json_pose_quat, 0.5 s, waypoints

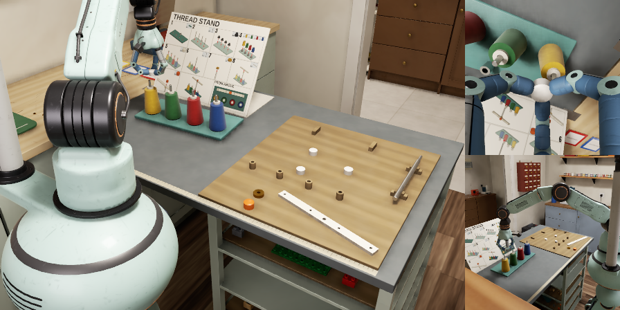R 529 373 158, 0 0 -100, 7 100 0, 18, tips 0 -19 132, 15 8 132, -13 7 132. Base. Camera -457 -629 707, 69 49 -53, 57 -82 -2
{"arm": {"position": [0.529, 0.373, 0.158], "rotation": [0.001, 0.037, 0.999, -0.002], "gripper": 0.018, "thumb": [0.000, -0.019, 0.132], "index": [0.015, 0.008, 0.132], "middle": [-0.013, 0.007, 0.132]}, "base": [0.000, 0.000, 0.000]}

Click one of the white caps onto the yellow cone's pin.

{"arm": {"position": [0.533, 0.395, 0.143], "rotation": [0.003, 0.037, 0.999, 0.002], "gripper": 0.003, "thumb": [0.000, -0.005, 0.123], "index": [-0.003, -0.002, 0.118], "middle": [0.004, -0.003, 0.119]}}
